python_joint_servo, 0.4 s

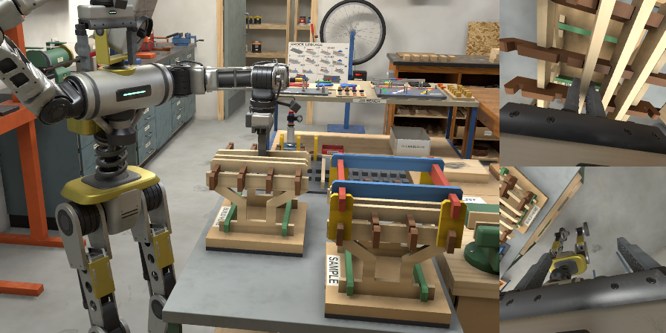R joints 152 44 -103 98 140 -114 60, 300 -200 491, 0 0 -100, 0 -100 0, 110. L joints 93 42 -82 103 94 -99 94, 438 168 220, 0 0 -100, 55 -84 0, 11. Torso joints 474. Base. Camera 1329 -901 661, -62 71 -32, 75 66 1
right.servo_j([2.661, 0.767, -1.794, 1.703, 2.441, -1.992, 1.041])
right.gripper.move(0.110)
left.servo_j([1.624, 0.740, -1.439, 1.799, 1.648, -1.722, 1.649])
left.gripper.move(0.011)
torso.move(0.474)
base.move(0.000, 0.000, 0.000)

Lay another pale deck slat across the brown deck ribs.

right.servo_j([2.658, 0.766, -1.795, 1.700, 2.440, -1.991, 1.039])
left.servo_j([1.609, 0.742, -1.446, 1.800, 1.634, -1.708, 1.653])
left.gripper.move(0.000)
